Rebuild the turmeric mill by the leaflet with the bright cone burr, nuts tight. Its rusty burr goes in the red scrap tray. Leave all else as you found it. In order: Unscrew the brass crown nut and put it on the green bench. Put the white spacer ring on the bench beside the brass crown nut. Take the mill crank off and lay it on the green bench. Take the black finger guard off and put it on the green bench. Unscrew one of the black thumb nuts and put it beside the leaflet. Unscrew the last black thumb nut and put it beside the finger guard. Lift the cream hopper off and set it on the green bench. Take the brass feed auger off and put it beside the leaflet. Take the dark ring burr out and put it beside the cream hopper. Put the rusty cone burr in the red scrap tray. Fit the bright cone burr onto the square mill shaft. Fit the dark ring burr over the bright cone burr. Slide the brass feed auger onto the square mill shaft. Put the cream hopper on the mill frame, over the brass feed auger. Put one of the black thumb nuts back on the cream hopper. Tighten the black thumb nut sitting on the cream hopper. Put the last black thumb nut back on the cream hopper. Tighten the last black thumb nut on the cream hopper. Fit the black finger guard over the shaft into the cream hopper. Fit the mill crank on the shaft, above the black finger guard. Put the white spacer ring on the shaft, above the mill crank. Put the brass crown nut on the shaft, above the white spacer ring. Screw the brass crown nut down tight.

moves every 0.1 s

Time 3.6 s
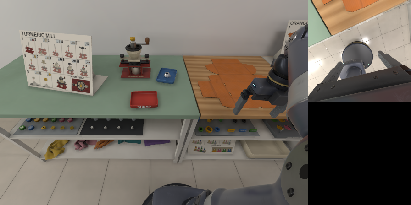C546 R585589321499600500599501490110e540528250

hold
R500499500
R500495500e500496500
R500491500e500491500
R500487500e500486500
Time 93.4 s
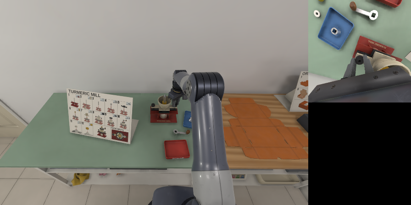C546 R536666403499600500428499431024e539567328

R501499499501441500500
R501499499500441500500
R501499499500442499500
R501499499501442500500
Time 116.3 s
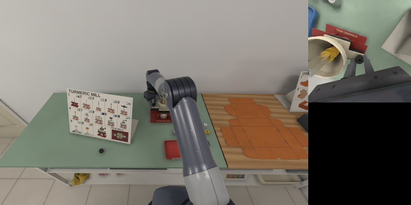C546 R498666403499600500423499436024e521573329

R501499499500447499500
R501499499501442500500
R502499499501441500500
R502499500501441500500
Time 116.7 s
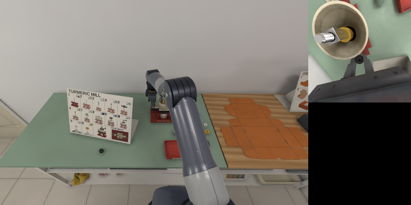C546 R498666403499600500500500400024e521573329

R502499500501442500500
R502499500501441500500
R502499501501441500500
R502499501502441500500
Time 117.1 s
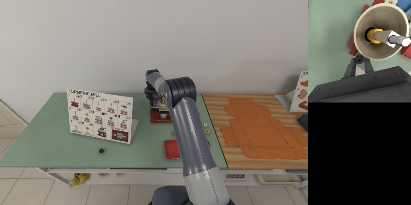C546 R499666402499600499578500437024e521573329

R501499502502441501500
R501499502501442500500
R501499502501442500500
R500499502501441501500
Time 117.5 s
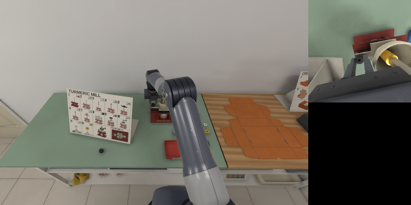C546 R499666402500600499598500521024e521573329

R500499502501442501500
R500499502501441501500
R499499502501441501500
R499499502501441501500
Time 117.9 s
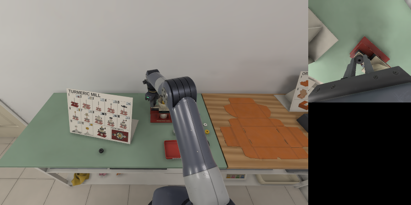C546 R499666403500600499546501589024e520573329

R499499501501442501500
R498499501501441501500
R498499501501442501500
R498499500501441501500
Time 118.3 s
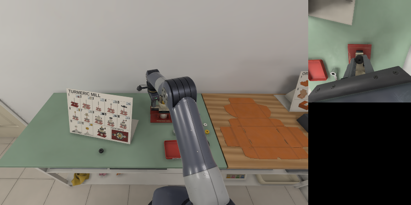C546 R499665403500600500459500591024e521573329

R498499500501441501500
R499499499501442501500
R499499499501441501500
R499499499501441501500
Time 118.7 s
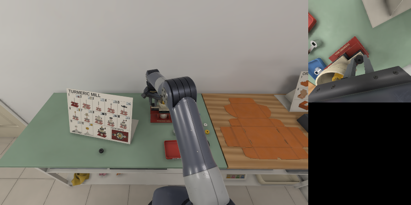C546 R499665403500600500403500526024e521573329

R499499499500455501500
R500499499500478501500
hold
hold
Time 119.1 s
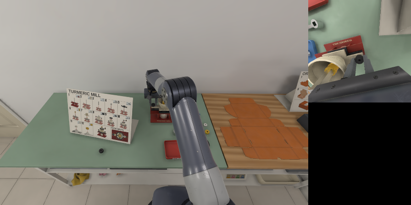C546 R499665403500600500400500495024e521573329

R500499498500500501510
R500499498500500501506
hold
hold
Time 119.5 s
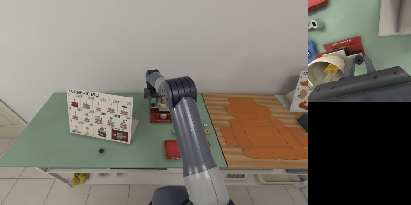C546 R498665403499600500400499495030e521573329

R501499500500504500500
R501499499500525500500
R500499499500547500500
R500499499500557500500
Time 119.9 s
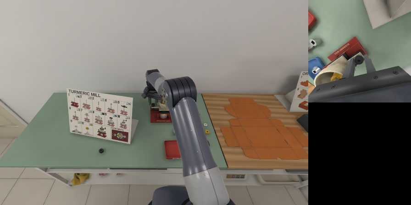C546 R498665403499600500409499542030e521573329

R501499499500558501500
R501499499500558501500
R501499499500558500500
R500499499500558500500
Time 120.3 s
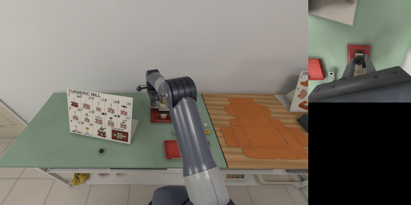C546 R498665403499600500476500597030e521573329

R501499499500558500500
R501499498499559501500
R501499498499558501500
R501499499500559500500
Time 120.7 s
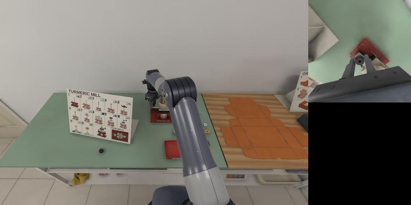C546 R498665403499600500561501580030e521573329

R501499499500557500500
R501499499500558501500
R501499499500558501500
R501499499500558500500
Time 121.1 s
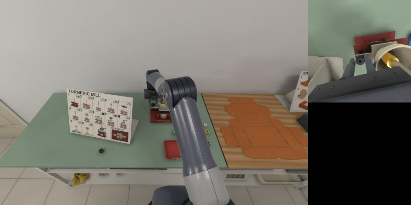C546 R498666403499600500599501514030e521573329

R501499499499558500500
R500499499500558501500
R501499499500559501500
R501498498500557500500
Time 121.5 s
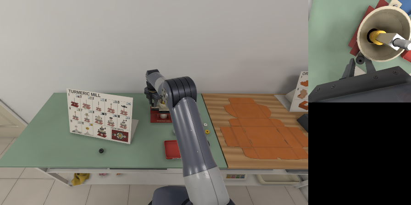C546 R498665403499600500565501424030e521573329

R501499499500559500500
R500499499500558501500
R501499499500559501500
R501499499500558500500
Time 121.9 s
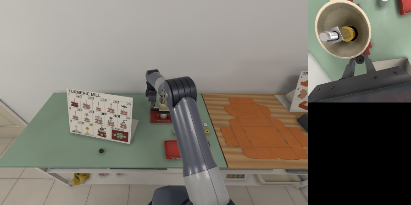C546 R498665403499600500482500402030e521573329

R501499499500559500500
R501499499500557501500
R502499499500554501480
R501499499500533500500
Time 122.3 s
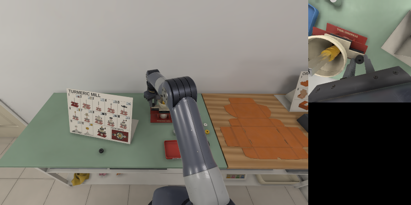C546 R499665403499600500416499446025e521573329

R501499499500512500500
hold
R501499499500496500500
R501499499500475500500
